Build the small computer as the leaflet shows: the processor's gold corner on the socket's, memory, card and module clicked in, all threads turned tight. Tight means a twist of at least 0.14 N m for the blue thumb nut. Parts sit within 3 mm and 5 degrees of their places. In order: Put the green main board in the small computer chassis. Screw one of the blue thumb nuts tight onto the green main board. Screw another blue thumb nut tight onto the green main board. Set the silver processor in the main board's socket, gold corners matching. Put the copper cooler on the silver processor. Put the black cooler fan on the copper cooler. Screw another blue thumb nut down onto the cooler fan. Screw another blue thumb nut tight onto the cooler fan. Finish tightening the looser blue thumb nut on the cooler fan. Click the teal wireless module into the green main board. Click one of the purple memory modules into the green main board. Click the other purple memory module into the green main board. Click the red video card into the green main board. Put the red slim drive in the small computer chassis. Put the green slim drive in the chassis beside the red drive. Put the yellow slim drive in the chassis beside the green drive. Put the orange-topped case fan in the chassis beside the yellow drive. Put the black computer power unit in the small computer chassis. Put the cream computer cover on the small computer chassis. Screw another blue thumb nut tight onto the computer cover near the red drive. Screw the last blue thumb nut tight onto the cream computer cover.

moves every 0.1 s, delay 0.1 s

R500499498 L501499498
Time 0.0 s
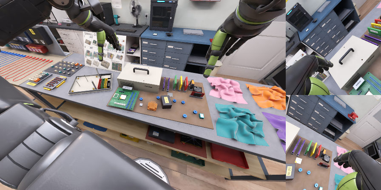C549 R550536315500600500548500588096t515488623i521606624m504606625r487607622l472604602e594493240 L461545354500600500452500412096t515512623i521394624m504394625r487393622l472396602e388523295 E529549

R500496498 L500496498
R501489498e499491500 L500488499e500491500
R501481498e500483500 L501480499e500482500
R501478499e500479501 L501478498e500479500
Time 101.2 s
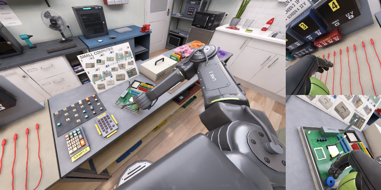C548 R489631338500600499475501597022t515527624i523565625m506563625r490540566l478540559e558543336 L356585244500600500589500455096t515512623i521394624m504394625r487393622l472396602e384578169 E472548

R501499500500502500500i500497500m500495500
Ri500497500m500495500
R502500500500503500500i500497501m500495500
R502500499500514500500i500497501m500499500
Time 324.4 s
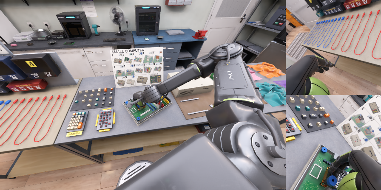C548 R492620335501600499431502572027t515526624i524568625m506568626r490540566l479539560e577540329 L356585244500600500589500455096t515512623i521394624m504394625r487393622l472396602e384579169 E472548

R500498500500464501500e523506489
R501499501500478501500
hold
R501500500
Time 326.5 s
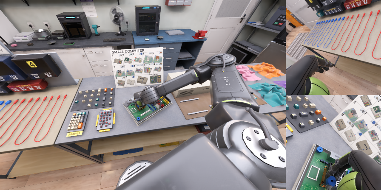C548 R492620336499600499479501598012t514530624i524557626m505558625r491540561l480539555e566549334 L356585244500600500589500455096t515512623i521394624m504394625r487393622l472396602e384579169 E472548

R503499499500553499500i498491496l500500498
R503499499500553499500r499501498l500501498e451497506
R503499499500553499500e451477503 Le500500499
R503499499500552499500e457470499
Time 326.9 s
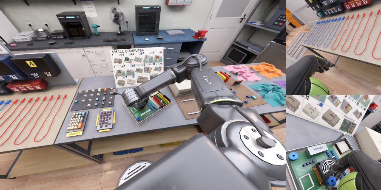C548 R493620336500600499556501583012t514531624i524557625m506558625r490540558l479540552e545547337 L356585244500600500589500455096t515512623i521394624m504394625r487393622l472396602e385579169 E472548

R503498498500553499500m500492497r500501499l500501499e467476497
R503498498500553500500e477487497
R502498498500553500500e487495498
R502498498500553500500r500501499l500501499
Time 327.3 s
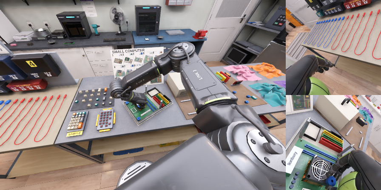C548 R494621336500600500599500517012t515530624i524557625m506558625r490541557l478541552e535541336 L357585244501600500589500455096t515512623i521394624m504394625r487393622l472396602e385579169 E472548

R501498498500552500500
R501499498500552501500e509509502
R501498498500552501500i498491497r500502499
R501498498500552501500
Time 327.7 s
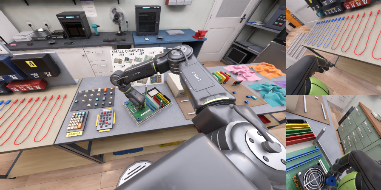C548 R493621335501600500580500440012t514530624i524557625m506558625r490542556l478542551e539544336 L356585243500600500589500455096t515512623i521394624m504394625r487393622l472396602e385579168 E472548

R500499498500552501500
R500498498500552500500t502513496i498492497m500493497
R500498499500552500500t501511497i498493498m500494497
R500499499500552501500
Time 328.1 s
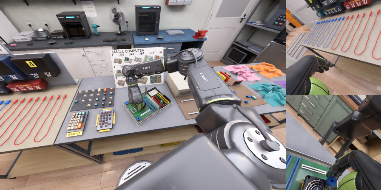C548 R493621335501600500512500401012t515530624i524557625m506558625r490543555l478542551e553547336 L356585243500600500589500455096t515512623i521394624m504394625r487393622l472396602e385579168 E472548

R500498500500552501500
R500498500500552501500
R500499500501551501500
R500498501500547500500
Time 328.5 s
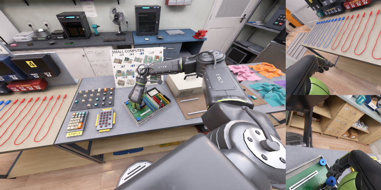C548 R493621335501600500437501422013t514530624i524557626m506558625r490544555l478542551e572546332 L356585244500600500589500455096t515512623i521394624m504394625r487393622l472396602e384579169 E472548

R500498501500539501500t502514496i499493497m500493497
R500498500500523501500t502515496i499492497m500492497
R501498500500508501500t502512497i499494498m500494498
Rm500494497
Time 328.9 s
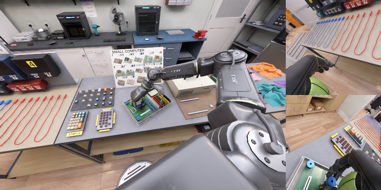C548 R492621335501600499409500459012t514530624i524557625m506558625r490544555l478542551e579544329 L356585244500600500589500455096t515512623i521394624m504394625r487393622l472396602e384579169 E472548

hold
Rt501509497i498495498m500495497
Rt500504499i499498499m500498499
R500498499500497500500t500499500i500501500m500501500
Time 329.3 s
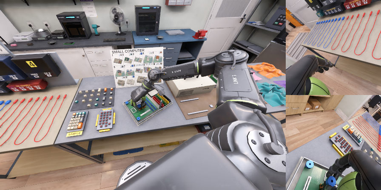C548 R492621335500600499409500459013t514530624i524558626m507559625r490544555l478542551e579544329 L356585244500600500589500455096t515512623i521394624m504394625r487393622l472396602e384579169 E472548

R500498499500487500500t500497500i500503500m500503500
R501499499500474500500t500496500i500505500m500505500
R501500499500461500500t500494500i500511500m500509500r500499502l500499501e471506512
R501500499500452500500t500497500i500508500m500506500r500498506l501498505
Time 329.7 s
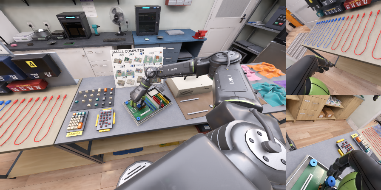C548 R492620335500600500430500428024t514525624i524564626m507565625r490543556l478542551e572546332 L356585244500600500589500455096t515512623i521394624m504394625r487393622l472396602e384579169 E472548

R501499498500448500500t501500500r500498504l500498504
R502499498500447499500t501502500r500498507l501499506
R502499499500447499500
R503500499500447499500i499499500r500499505l501500504e455498505
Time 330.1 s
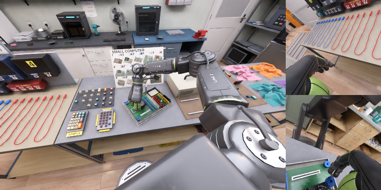C548 R493620335500600499503499400028t515525624i524568626m507568625r490540564l479539557e554548336 L356585244500600500589500455096t515512623i521394624m504394625r487393622l472396602e385579169 E472548

R503500499501447500500l500500502
R502500500501446500500
R503500500501446499500
R503499500501447499500
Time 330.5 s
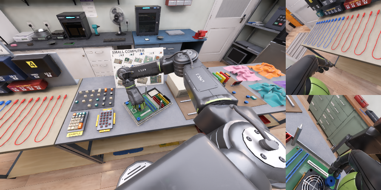C548 R493621335500600499575500434027t515525624i523567626m507568625r490540566l479539559e540547337 L356586244501600500589499455096t515512623i521394624m504394625r487393622l472396602e385579168 E472548

R502499501501448499500e482490498
R502499501500448500500
R502499501500448500500
R502500500500448500500e498486498
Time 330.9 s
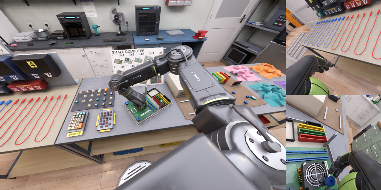C548 R494621336500600499600500509027t515525624i523567626m507568625r490540566l479539559e535543336 L356586244500600500589500455096t515512623i521394624m504394625r487393622l472396602e385579169 E472548

R501500500500448500500
R501499500500447500500
R501498501500448500500
R501499501500448500500
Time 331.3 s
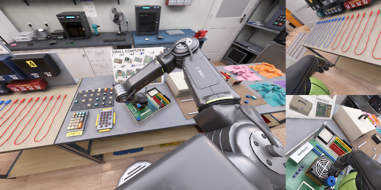C548 R493620336500600499562501578027t515525624i523567626m507568625r490540566l479539559e541536336 L356585244501600500589500455096t515512623i521394624m504394625r487393622l472396602e385579169 E472548

R500499500500448501500
R500499499500448501500e544501497
R500500499500448501500e558514495
R501500499500448501500e562519489
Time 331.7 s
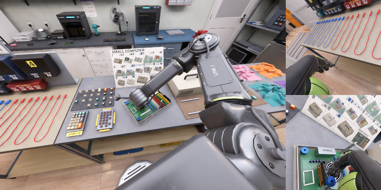C548 R493620336501600498486502599027t515525624i523567626m507568625r490540566l479539559e560536335 L356585244501600500589499455096t515512623i521394624m504394625r487393622l472396602e385579169 E472548

R501499500500447501500
R501499500500448501500
R500498500500454501500e535502485
R500499500500462501500e525507489
